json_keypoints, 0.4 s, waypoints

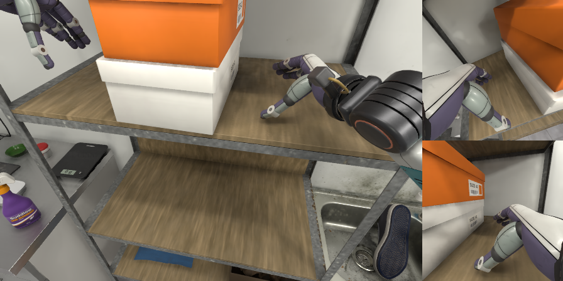R 523 -153 516, 56 55 -62, 83 -36 44, 93, tips 15 -10 122, 21 103 119, 4 105 123, -13 106 120, -28 101 98. L 574 235 584, -5 -30 -95, -98 18 -1, 93, tips 15 10 122, 22 -103 119, 4 -105 123, -12 -106 119, -28 -102 98. Camera 112 -6 720, 78 -5 -62, -6 -100 0
{"right": {"points": [455.9, -219.2, 590.3, 476.7, -132.9, 491.7, 570.2, -173.2, 541.0], "thumb": [15.4, -10.1, 122.0], "index": [21.3, 103.4, 119.1], "middle": [4.3, 105.2, 123.1], "ring": [-12.7, 105.6, 119.6], "little": [-28.4, 101.4, 98.5]}, "left": {"points": [580.0, 270.6, 698.4, 518.6, 245.3, 583.6, 629.8, 224.7, 584.3], "thumb": [15.1, 10.0, 122.2], "index": [21.6, -103.4, 118.8], "middle": [3.9, -105.2, 122.8], "ring": [-12.5, -105.7, 119.3], "little": [-28.2, -101.8, 98.3]}}

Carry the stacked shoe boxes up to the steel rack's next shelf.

{"right": {"points": [453.8, -235.4, 591.6, 474.9, -152.3, 490.4, 568.2, -192.4, 540.2], "thumb": [15.4, -9.9, 122.4], "index": [21.8, 103.0, 119.2], "middle": [4.6, 105.3, 122.6], "ring": [-12.7, 105.5, 119.6], "little": [-28.4, 101.8, 98.8]}, "left": {"points": [576.5, 293.4, 693.6, 517.2, 267.2, 577.9, 627.9, 244.4, 581.6], "thumb": [15.7, 9.6, 122.1], "index": [21.8, -103.3, 118.8], "middle": [4.0, -104.9, 122.9], "ring": [-12.6, -105.6, 119.4], "little": [-28.4, -101.5, 98.4]}}
